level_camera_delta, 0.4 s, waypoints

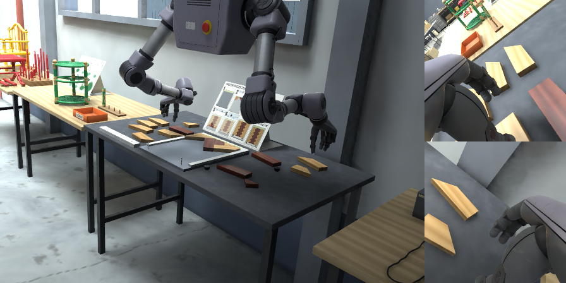R 453 468 1468, 0 100 0, 72 0 69, 56, tips 15 11 124, 24 82 125, 5 82 125, -11 40 66, -27 38 59. L -183 518 1989, -7 99 9, 69 11 -72, 57, tips 15 -11 125, 24 -83 125, 5 -83 125, -11 -40 66, -27 -38 60. Base. Camera 613, 2 30 95, 100 -7 0

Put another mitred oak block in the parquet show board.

R500500500500500500501t500500500i500500500m500499500r500500500l500500500 L431508564497410498499t500500500i500500500m500500500r500500499l500500499
